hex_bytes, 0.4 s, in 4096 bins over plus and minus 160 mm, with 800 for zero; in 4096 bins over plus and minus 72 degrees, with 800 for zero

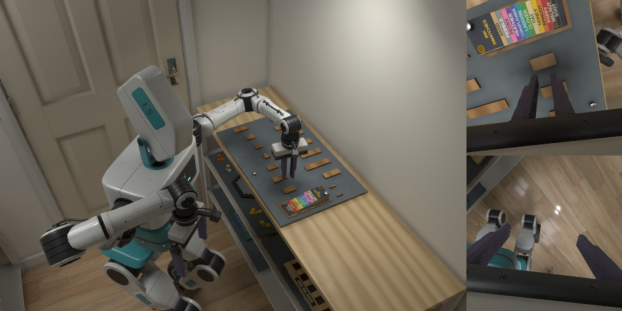R -156 1059 732, 0 100 0, -39 0 -92, 128. L 176 1232 1213, 1 100 0, -97 1 -26, 23. Base. Camera 1308, -2 68 74, 100 3 0

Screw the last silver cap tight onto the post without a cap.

8008008008008008000005CEA0B8027F980D38AD25800800800
